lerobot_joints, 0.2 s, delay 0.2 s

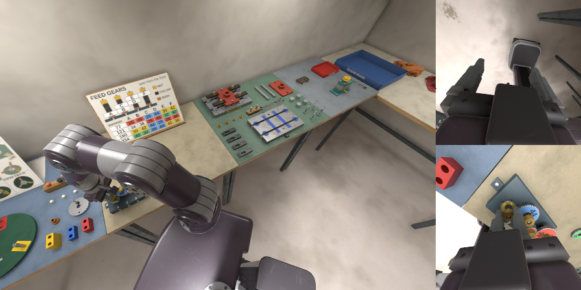R joints -3 35 42 72 0 32 -12, 488 -169 80, 0 0 -100, 25 -97 0, 22. L joints 18 22 -5 132 0 32 -18, 357 284 237, 0 0 -100, 0 -100 0, 94. Torso joints 820. Base. Head -72 54. Camera -34 -69 826, 17 -55 -81, -95 -30 0
{"right_j1.pos": -2.7, "right_j2.pos": 34.8, "right_j3.pos": 41.8, "right_j4.pos": 71.6, "right_j5.pos": -0.2, "right_j6.pos": 31.5, "right_j7.pos": -11.9, "right_grip.pos": 23, "left_j1.pos": 17.9, "left_j2.pos": 21.9, "left_j3.pos": -5.4, "left_j4.pos": 131.8, "left_j5.pos": 0.1, "left_j6.pos": 31.8, "left_j7.pos": -17.9, "left_grip.pos": 100, "t1.pos": 820.0, "forward.pos": 0.0, "left.pos": 0.0, "turn_left.pos": 0.0, "pan.pos": -72.3, "tilt.pos": 54.4}

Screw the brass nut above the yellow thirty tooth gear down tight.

{"right_j1.pos": -2.8, "right_j2.pos": 34.2, "right_j3.pos": 41.6, "right_j4.pos": 72.4, "right_j5.pos": -0.2, "right_j6.pos": 31.4, "right_j7.pos": 43.7, "right_grip.pos": 0, "left_j1.pos": 18.0, "left_j2.pos": 21.8, "left_j3.pos": -5.4, "left_j4.pos": 131.9, "left_j5.pos": 0.1, "left_j6.pos": 31.6, "left_j7.pos": -18.1, "left_grip.pos": 100, "t1.pos": 820.5, "forward.pos": 0.0, "left.pos": -0.2, "turn_left.pos": 0.0, "pan.pos": -72.3, "tilt.pos": 54.4}
